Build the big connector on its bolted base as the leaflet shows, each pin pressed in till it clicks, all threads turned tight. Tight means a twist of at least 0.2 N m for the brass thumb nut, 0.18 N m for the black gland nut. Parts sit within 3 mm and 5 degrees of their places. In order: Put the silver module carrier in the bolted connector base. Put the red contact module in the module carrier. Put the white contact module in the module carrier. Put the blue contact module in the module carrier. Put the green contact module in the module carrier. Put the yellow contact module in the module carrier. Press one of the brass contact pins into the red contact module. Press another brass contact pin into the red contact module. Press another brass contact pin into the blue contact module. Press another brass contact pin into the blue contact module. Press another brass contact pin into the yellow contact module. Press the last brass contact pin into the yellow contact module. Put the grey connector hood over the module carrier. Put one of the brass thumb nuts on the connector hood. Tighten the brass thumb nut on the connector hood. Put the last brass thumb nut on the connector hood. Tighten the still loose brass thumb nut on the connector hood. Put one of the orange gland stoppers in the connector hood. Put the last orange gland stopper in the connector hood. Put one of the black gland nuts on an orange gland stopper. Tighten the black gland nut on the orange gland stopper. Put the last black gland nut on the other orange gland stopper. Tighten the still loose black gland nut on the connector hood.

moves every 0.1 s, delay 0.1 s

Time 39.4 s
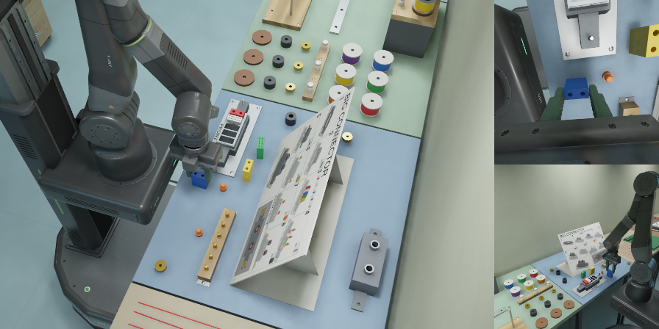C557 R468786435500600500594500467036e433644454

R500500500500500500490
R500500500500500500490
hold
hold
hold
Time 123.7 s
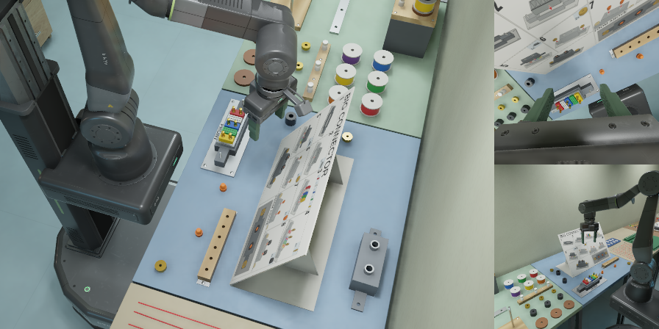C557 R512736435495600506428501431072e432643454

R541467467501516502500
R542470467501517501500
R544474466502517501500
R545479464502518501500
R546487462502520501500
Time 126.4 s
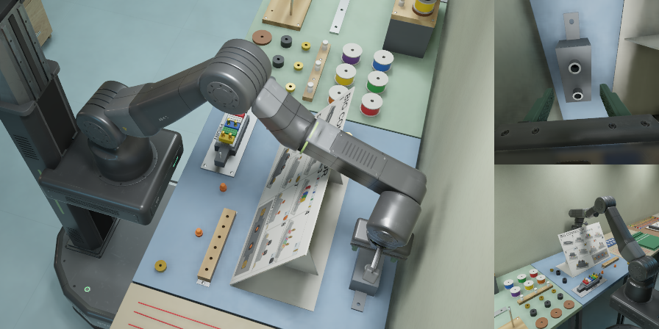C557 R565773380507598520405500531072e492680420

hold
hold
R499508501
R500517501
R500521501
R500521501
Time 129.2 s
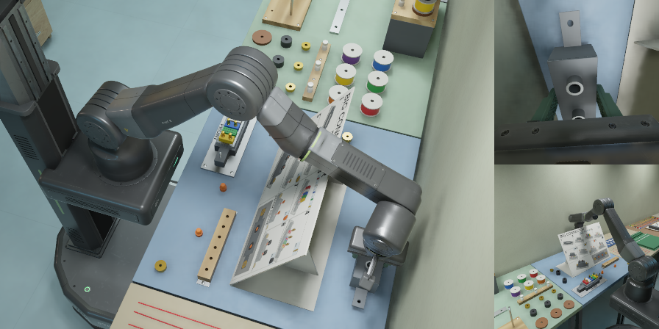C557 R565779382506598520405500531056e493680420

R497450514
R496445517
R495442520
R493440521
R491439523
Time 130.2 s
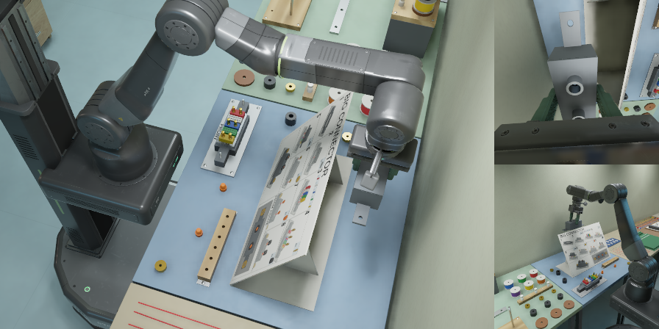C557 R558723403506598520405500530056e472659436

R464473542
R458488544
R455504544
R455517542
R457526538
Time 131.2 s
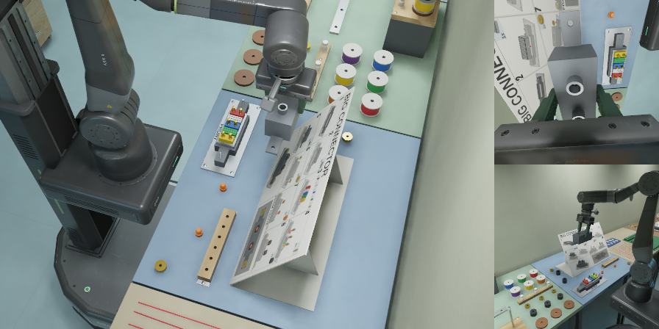C557 R514732447506598519405500530056e423643455

R464540534
R465540534501500500500
R466540533
R468540531
R475534525
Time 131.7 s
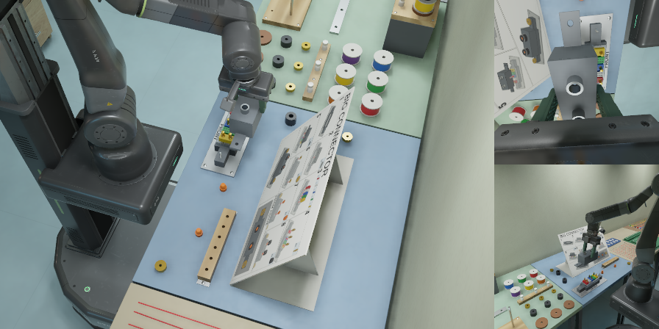C557 R495755465507598520405500530056e416643454

R482526519
R489520513
R493517507
R497515503
R499513501
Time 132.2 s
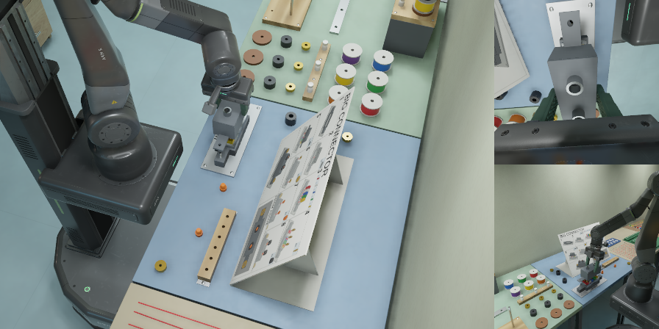C557 R487768473506598520405500530056e421643456

R500507500
R500502499
hold
hold
hold
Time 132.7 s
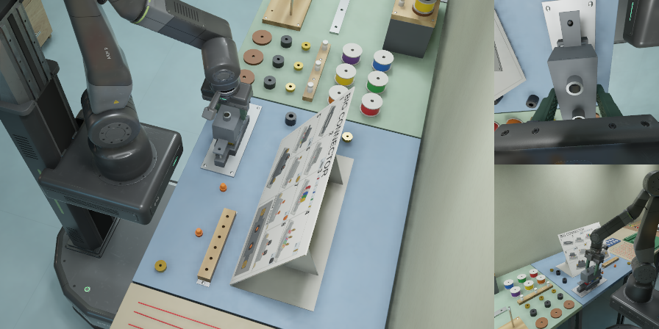C557 R487771473506598520405500530056e423643457

hold
hold
R501499499
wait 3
R500501500
R500503501
R500504501
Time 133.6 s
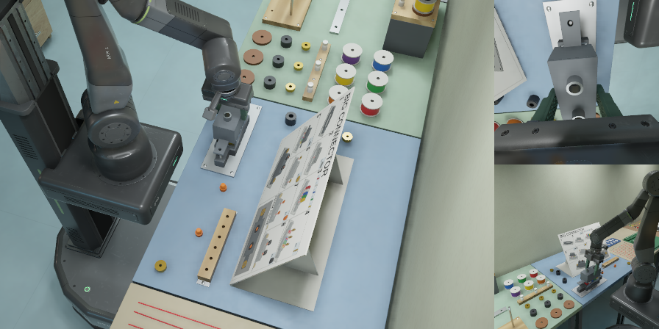C557 R487772473506598520405500530056e425643457

R500504500
R500504499
R500505499
R500505500
R500505500
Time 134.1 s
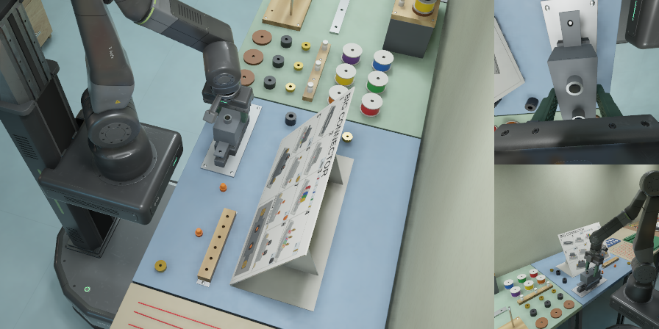C557 R487775473506598520405500530056e428643458

R500504500
R499504500
R499505500
R500505499
R500505499
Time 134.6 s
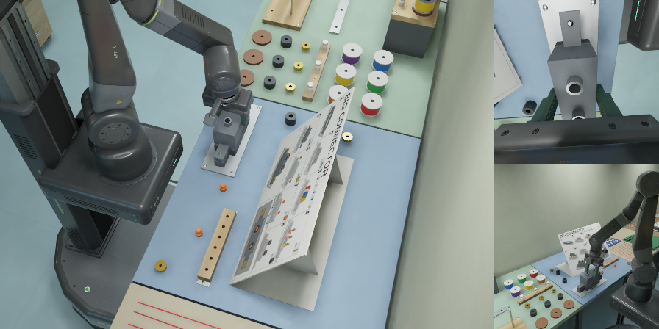C557 R487778473506598520405500530056e432643459

R500503500
R500501500
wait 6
R500500500500500500512
hold
hold
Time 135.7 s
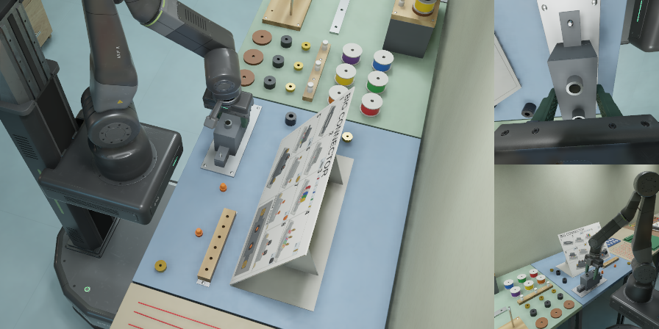C557 R487779473506598520405500530056e433644460

hold
hold
hold
R499495500
R499485499
R504476501500497500500
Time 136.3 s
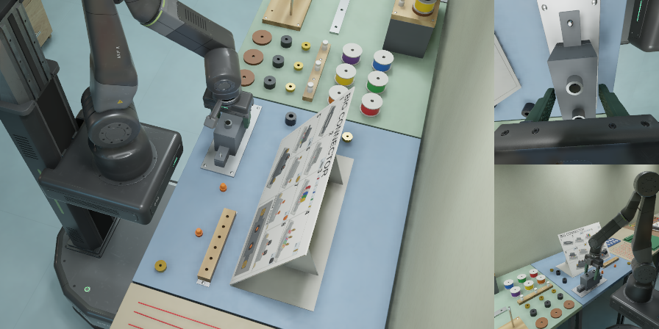C557 R487778473506598520405500530068e430643459

R514473504499491500500
R527473508498484500500
R541476511498476501500
R551480512498472501473
R556486512498472500500
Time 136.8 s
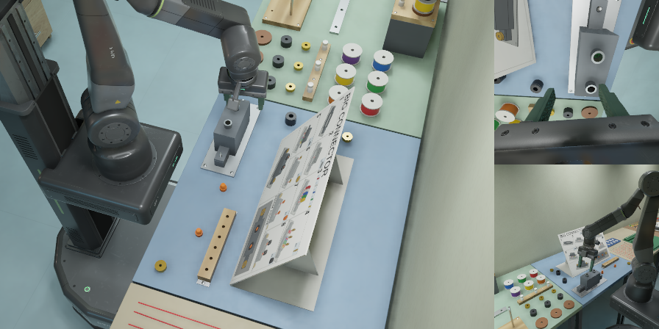C557 R501764477500598518400500502068e435644460

R557490512499472499500
R558494511499473499500
R558498509499474499500
R558502508500474499500
R558506506500473499500
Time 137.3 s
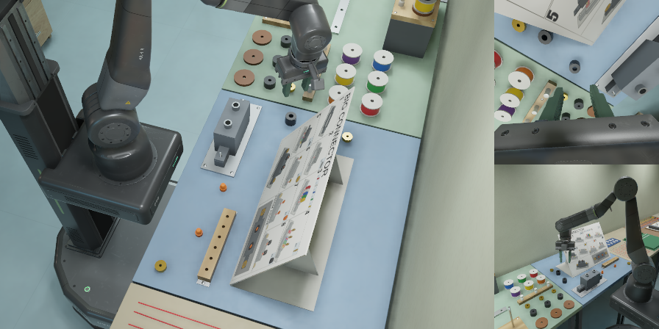C557 R532760483492599514412500453041e462653468

R558511502499471499500
R553519496498469497500
R544530486497465495500
R532537478496465493500
R516540474497470492500
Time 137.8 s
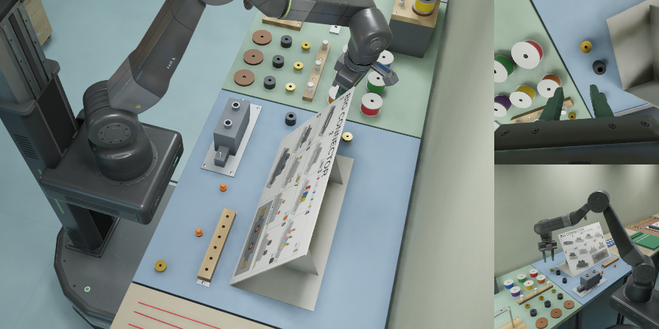C557 R560771481490599505453500412041e486669473

R502536475498477492500
R495528481498485494500
R495517489499492496500
R497508495
hold
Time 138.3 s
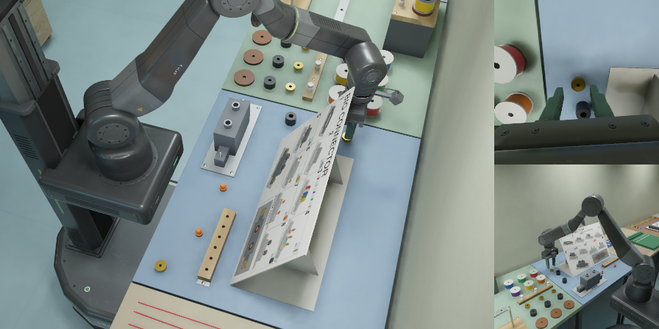C557 R562787471499600500483500401041e489671471

R499499499
hold
hold
hold
R498499499
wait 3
R498505500
R498511501
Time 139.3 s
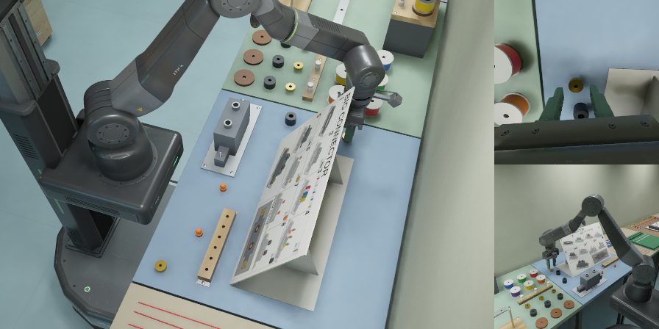C557 R562788471500600500483500402041e490671471

R499514501
R499513500
R499507499
hold
hold
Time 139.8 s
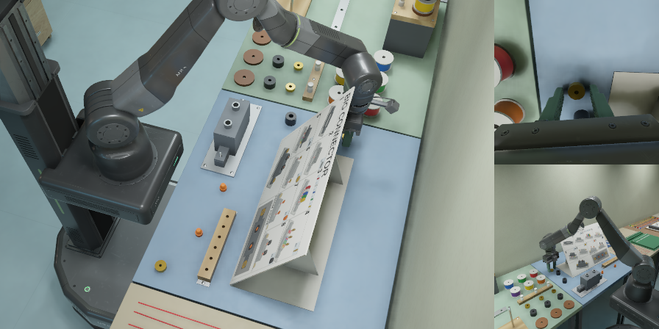C557 R562793471499600500483500402041e492673472

R499499500500500499460
hold
hold
hold
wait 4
R496488504500492502500
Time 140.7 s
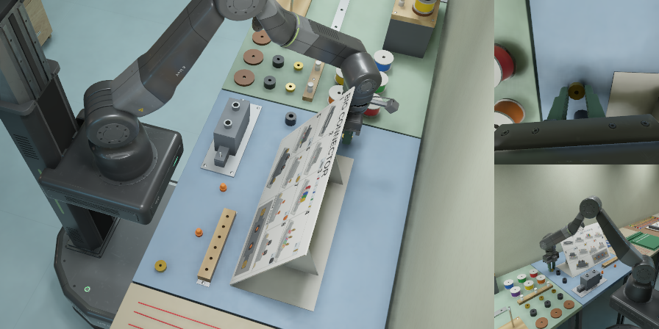C557 R562793471500600500483500402025e492673472

R492477510500482504500
R484471517500472505500
R475470520500464506500
R464469520499461505500
R456469519499461503500
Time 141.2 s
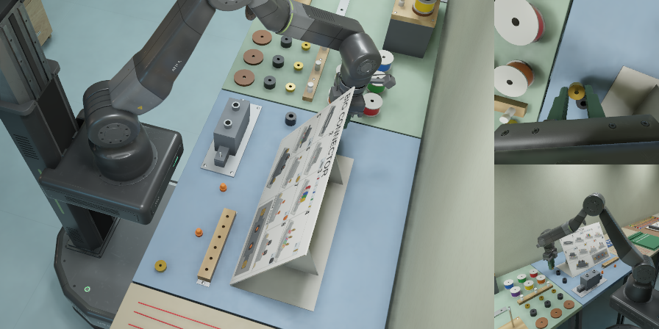C557 R554781479493600498529500404025e481665475

R449471518500463501500
R447474515501465500500
R445478514502467499500
R443481513502467498500
R441485512503466498500
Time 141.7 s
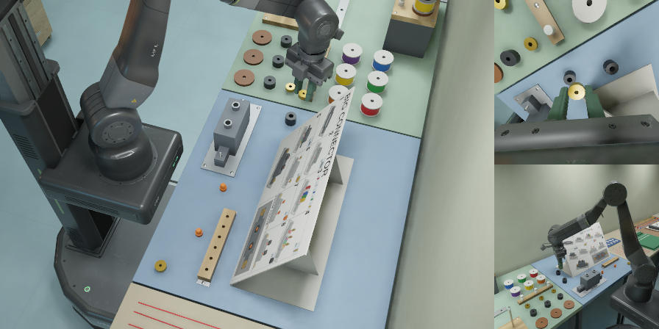C557 R529768487495600494578500438025e460653474

R442490512504464499500
R448498510504464500500
R456506508503466500500
R467512506502471500500
R477515504502477501500
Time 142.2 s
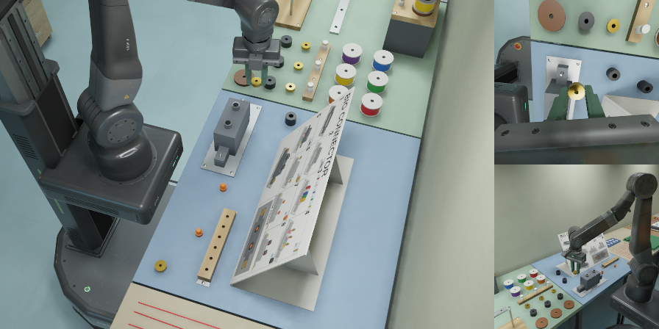C557 R498766493501600499600499504025e435645467

R487515502501486501500
R495515501
R499515500500499500500
R500515499
R500515499
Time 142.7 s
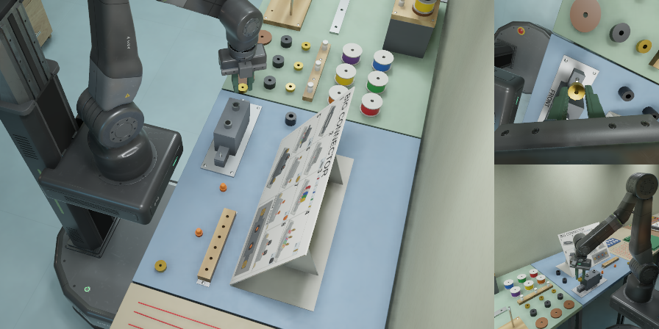C557 R494774494500600500598500522025e438646471

R500513500
R500508500
hold
hold
hold
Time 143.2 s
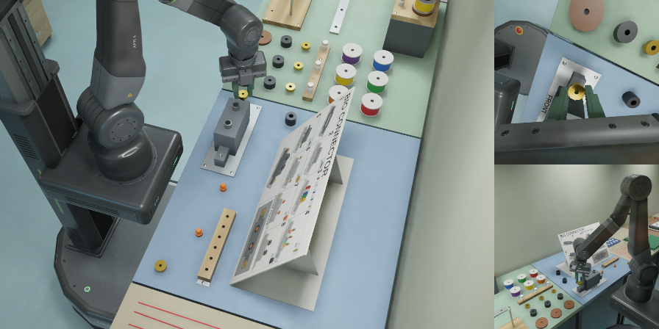C557 R494779494500600500598500521025e441647473

hold
hold
R500500499
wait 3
R500501499
R500503499
R500504499
R500504499
R499505499
